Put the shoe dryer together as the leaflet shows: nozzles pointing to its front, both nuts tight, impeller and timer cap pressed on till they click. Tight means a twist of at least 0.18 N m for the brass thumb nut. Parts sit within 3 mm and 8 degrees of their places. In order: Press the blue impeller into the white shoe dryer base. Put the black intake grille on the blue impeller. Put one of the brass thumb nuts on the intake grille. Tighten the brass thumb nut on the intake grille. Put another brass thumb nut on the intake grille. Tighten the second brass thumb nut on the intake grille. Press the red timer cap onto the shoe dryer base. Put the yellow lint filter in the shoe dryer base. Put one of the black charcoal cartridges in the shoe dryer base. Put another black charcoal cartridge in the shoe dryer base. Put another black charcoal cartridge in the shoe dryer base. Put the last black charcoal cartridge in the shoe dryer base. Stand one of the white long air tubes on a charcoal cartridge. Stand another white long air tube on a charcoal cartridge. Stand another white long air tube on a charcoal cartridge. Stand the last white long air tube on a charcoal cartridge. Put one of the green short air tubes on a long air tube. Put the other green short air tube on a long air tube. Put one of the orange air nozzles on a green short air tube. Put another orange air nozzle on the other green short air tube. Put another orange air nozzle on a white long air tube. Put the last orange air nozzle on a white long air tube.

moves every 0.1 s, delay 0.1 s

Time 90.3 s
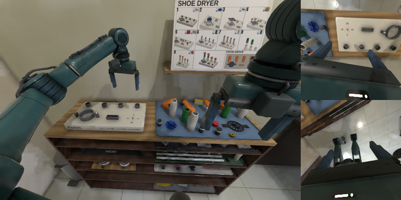C534 R551552291500600500597500478110e615530271 L471561367500600500403500524110e422538319 E514534

hold
R512505495e513499485
R530513487e529495461
R543519480e538497443
R546520478e534498437
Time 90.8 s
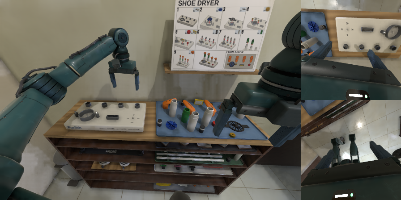C534 R561556287500600500597500477110e625529258 L471561367500600500403500524110e421538319 E514534

R543519480e527504440
R540517482e520511446
R539517482
R537516483
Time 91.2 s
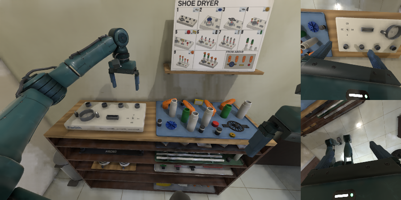C534 R579564279500600500597500478110e634533234 L471561367500600500403500524110e422538319 E514534

R534515485
R530514487
R527512488
R524510489
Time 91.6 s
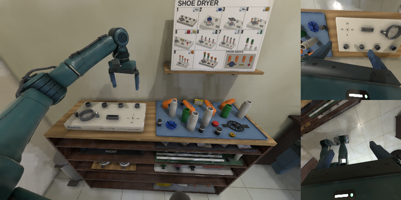C534 R590569274500600500597500478110e636538221 L471561367500600500403500524110e422538319 E514534

R522509490
R520509491
R518508492
R517507492
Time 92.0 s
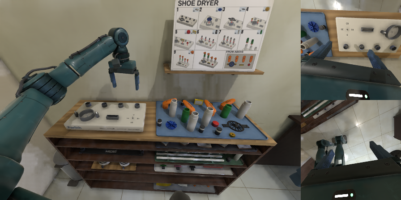C534 R599573270500600500597500478110e635540209 L471561367500600500403500524110e422538319 E514534

R512505494
R506503497
hold
hold
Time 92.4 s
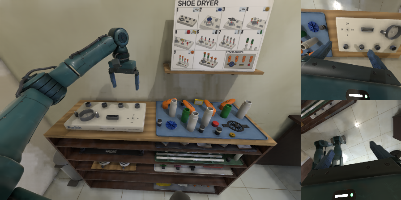C534 R604575268500600500597500477110e634541203 L471561367500600500403500524110e422538319 E514534

hold
L500500501501500500500
L498499507504499500500
L495498516511497499500
L492495526518496499500
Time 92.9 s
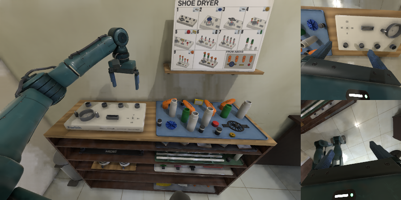C534 R603575268500600500597500477110e634541203 L470561370501600507402499522110e420538319 E514534

L489490536525496499500
L486482544532496499500
L482470549538497500500
L480457548542500501500
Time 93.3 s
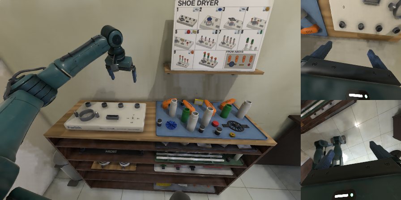C534 R603575268500600500597500477110e634541203 L464553387500587548401492514110e413538316 E514534

L481443543546503502500
L484433532547506504500
L485426519547508507500
L484429503545510511500e466503476
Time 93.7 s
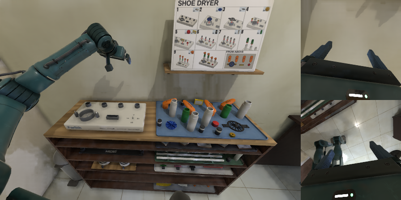C534 R603575268500600500597500477110e634541203 L458531400501547588403481512110e405539311 E514534

L483441488539511514500e465502472
L485454478532511516500e465504469
L490466474526510517500e470505470
L495474473522508516500e476501473
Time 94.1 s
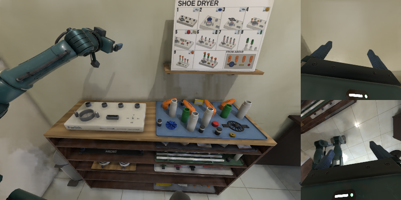C534 R603575268500600500597500477110e634541203 L451506393514494599413452509110e389541297 E514534

L499483477516506513500
L501489483511504509500
L501495492505502504500
L500499498
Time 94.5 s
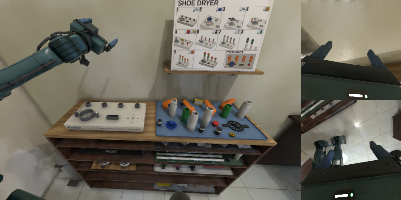C534 R603575268500600500597500477110e634541203 L451501386521480596421439505110e384541291 E514534

hold
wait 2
L500499500501501500500
L501497498502502501500
L501493495504502502500
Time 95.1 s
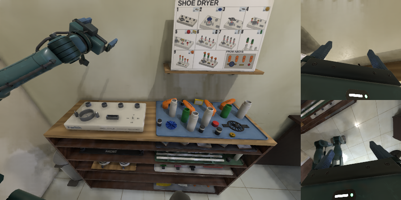C534 R603575268500600500597500477110e634541203 L451501386522479595421439505110e383541291 E514534

L503489492507504503500
L505486488509506504500
L506484484511508505500e494498490
L508484480513509507500e492497487
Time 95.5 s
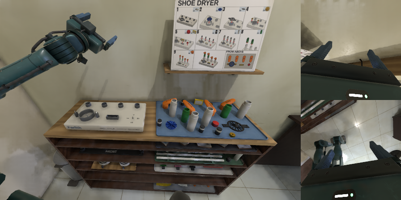C534 R603575268500600500597500477110e634541203 L453496382530470591424435504110e381541287 E514534

R500500500 L511486476514510509500e491499486
L513489472513512512500e491499484
L515494468513513515500e490499482
L516501465513514518500e491499480
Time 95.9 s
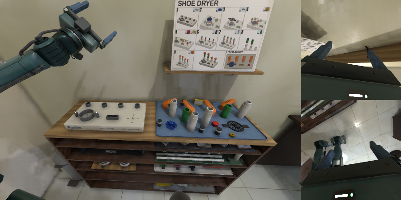C534 R603575268500600500597500477110e634541203 L457491371548459578435424501110e377540281 E514534

L518512463511515521500
L516522462508515524500
L514533462506514527500
L509543465503512530500
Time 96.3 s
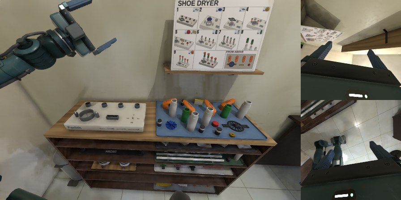C534 R603575268500600500597500477110e634541203 L464497355575469559462407499110e373541271 E514534

L502553469499510532500
L492563472496507534500
L482568474493504535500
L471571477490501536500e495503473
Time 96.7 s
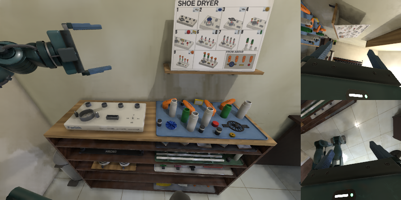C534 R603575268500600500597500477110e634541203 L464517344587502550502400502110e371541262 E514534

L461570479488498536500e496505475
L450567480487494536500e497505475
Re500498500 L442562479485491535500e498504474
L437554478485488532500e499504476
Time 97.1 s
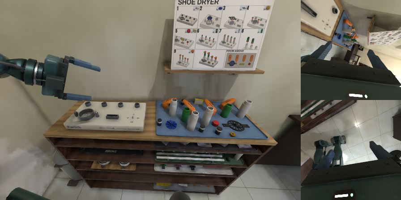C534 R603574268500600500597500477110e634541203 L449545335571552548550415518110e369541250 E514534

Re500500500 L434546476485485530500e500504477
L433538474485483529500e501504478
L435529471486482527500e502504480
Re500499500 L440521470487482523500e502504482
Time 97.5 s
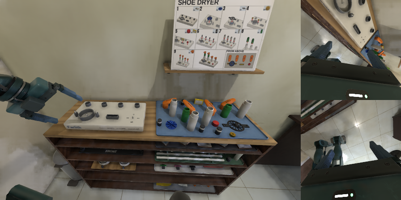C534 R603574268500600500597500477110e634541203 L421565325530585543574451546110e369543240 E514534

L446514471489483520500e503504485
L453510472490484518500e502504486
L461506473492485516500e503502490
L468503476493487513500e502502490
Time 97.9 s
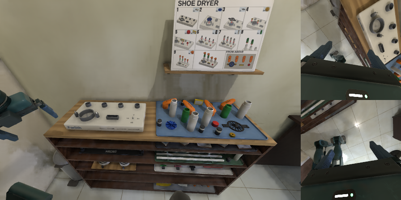C534 R603575268500600500597500477110e634541203 L396573312489595530568485572110e371546231 E514534

L475500481494490510500e501501493
L482500485496492507500e501502494
L490500490498495505500
L496500496499498502500
